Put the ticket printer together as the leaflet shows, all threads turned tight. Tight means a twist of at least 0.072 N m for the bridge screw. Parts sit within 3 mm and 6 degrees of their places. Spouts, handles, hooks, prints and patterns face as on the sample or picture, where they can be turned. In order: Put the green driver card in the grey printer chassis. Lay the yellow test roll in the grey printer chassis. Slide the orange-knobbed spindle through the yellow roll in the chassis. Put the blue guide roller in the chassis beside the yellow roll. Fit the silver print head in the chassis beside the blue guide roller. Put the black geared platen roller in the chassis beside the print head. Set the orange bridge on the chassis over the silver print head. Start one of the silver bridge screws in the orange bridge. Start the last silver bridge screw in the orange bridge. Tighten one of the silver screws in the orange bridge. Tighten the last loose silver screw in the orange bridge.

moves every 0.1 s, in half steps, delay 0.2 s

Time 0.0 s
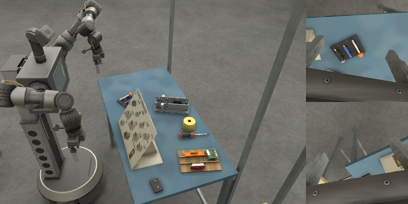C540 R412744453500600500496500600110e350657453 L410737626500600500496500600110e398658688

hold
R500486504505490497500
R499464512512474492500
R499434521521452483500
R498408528528436475500
R496392533533426468500
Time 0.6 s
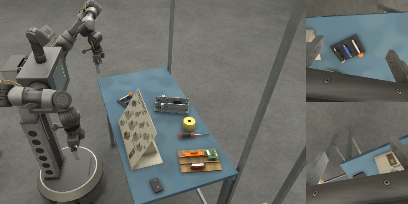C540 R412738455504600507481494598110e345657453 L410737626500600500496500600110e398658687

R497388535530422462500
R500402531524432463500
R501422524518448469500
R501452515512468479500
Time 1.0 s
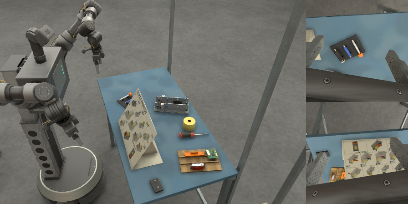C540 R411717461518593531435487575110e333656454 L410737626500600500496500600110e398658687

R501478506
hold
R500500500
hold
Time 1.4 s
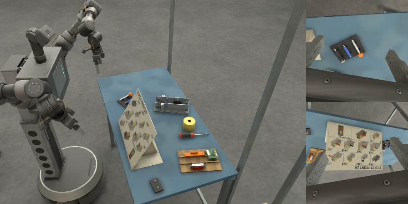C540 R411711463521590539424490564110e331656454 L410737626500600500496500600110e398658688

hold
R498492501e499490503 L498492501e500492500
R500480500e499478503 L498480501e500480500
R500466500e501464502 L500466500e500466500
R500454500e501454502 L500454500e498456501
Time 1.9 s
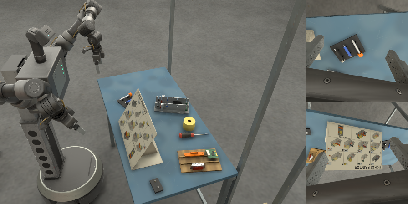C540 R411710463521590539424490565110e331654455 L410736626500600500496500600110e398656688

R500442500e501446506 L500442500e496448500
R500442500e501446506 L500442500e496448500
R498448501e501450502 L500448500e498452501
R498454501e500454500 L500454500e500454500
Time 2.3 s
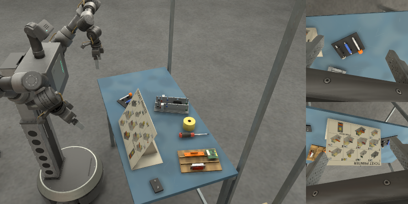C540 R411700463521590539424490565110e331645456 L410725626500600500496500600110e397647688

R500456500e499456498 L500456500e500454500
R500456500e502454499 L500456500e500454500
R501454502e502454499 L500454500e500454500
R501454502e500454500 L500454500e500454500
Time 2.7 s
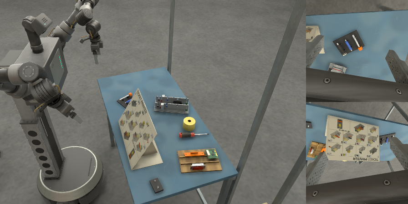C540 R411691463521590539424490565110e331636456 L410717626500600500496500600110e397638688

R500454500e500454500 L501454502e500454500
R500452500e500452500 L501452502e500454500
R498454501e500454500 L500454500e500454500
R498456501e499456498 L500456500e502456499
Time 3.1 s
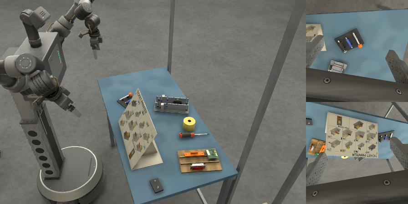C540 R411682463521590539424490565110e331627456 L410708626500600500496500600110e397629688

R500456500e499456498 L498456501e500454500
R500458500e500456496 L498460501e503456501
R500468500e501464493 L500468500e506462499
R500484500e499478494 L500484500e506478499
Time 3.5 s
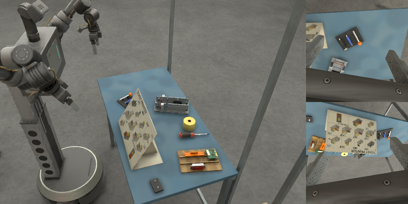C540 R411673463521590539424490565110e331618455 L410699626500600500496500600110e397621688

hold
hold
hold
hold
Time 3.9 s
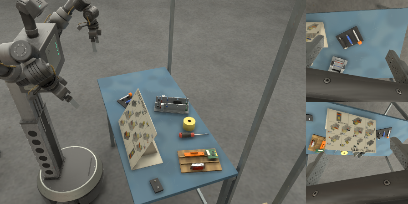C540 R411672463521590539424490565110e331616455 L410697626500600500496500600110e398618688

hold
R498498501 B504500502
B512500508
B524500516
B535501525
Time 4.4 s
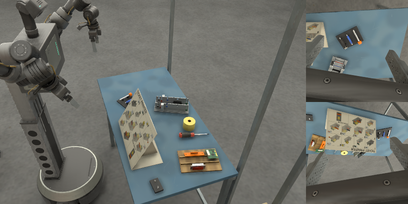C540 R412671463521590539424490564110e333616455 L410697626500600500495500600110e399618688

R518502504501498502500 B545501532
R517502507 L514504506 B553502537
B561502540
B566503544
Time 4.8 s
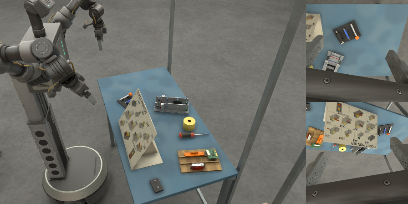C540 R437671471518589541419490558110e363616458 L423697634501600500488500599110e408618696

B569503545
L499500503 B569503547
B567503544
B564503543
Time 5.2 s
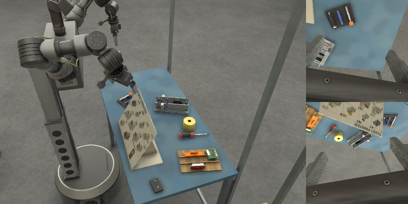C540 R479671491512590543412490547110e408616468 L444697650500600500475500597110e421618710

B560502540
B553502535
B544501529
B535501523
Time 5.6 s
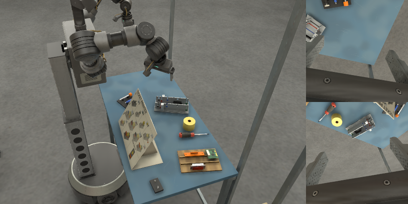C540 R516672514507590544407490535110e446615481 L462697668500600500463500593110e430618723

B524501515
R492498493 L495496494 B511500508
hold
hold
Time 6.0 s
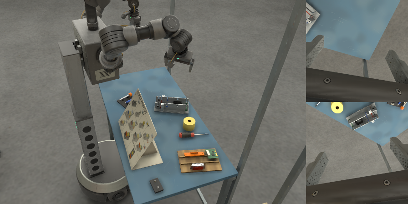C540 R534672528504590544405489530110e462615488 L470698677500600500458500591110e434618729

hold
hold
hold
hold
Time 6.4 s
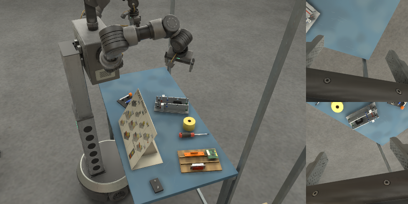C540 R532671526505589544405490530110e462616488 L468697676501600500458500591110e434618729

hold
hold
hold
L497500499
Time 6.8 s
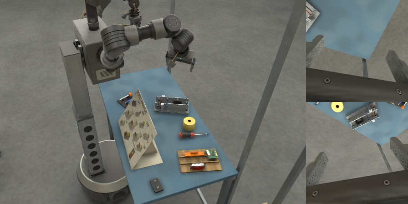C540 R533671527504590544405490530110e462616488 L470697677500600500458500591110e434618729

R501500502
R509498500497504499460
R526494489494514496460
R544494476489530492460 L500498500
